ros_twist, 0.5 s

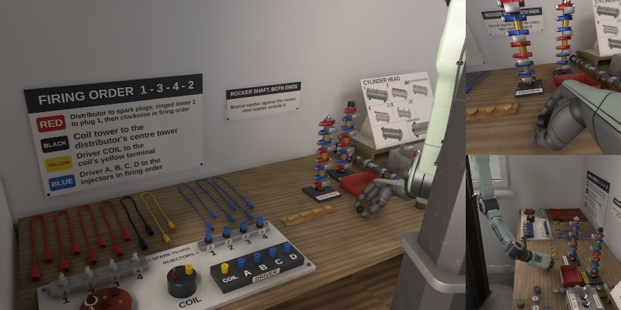R 506 -73 819, -2 64 -77, 100 3 0, 22, tips 20 28 148, 20 85 150, 8 52 89, -13 48 79. Base. Camera -559 438 1501, 91 -6 -41, -6 -100 2

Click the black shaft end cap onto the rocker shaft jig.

twist: {linear: {x: 0.004, y: 0.004, z: 0.005}, angular: {x: -0.71, y: -0.03, z: 0.02}}
gripper: {position: 0.022}
thumb: {thumb_x: 0.000, thumb_y: 0.000, thumb_z: 0.000}
index: {index_x: 0.000, index_y: 0.000, index_z: 0.000}
middle: {middle_x: 0.000, middle_y: 0.000, middle_z: 0.000}
ring: {ring_x: 0.000, ring_y: 0.000, ring_z: 0.000}
cmd_vel: {linear: {x: 0.000, y: 0.000}, angular: {z: 0.000}}
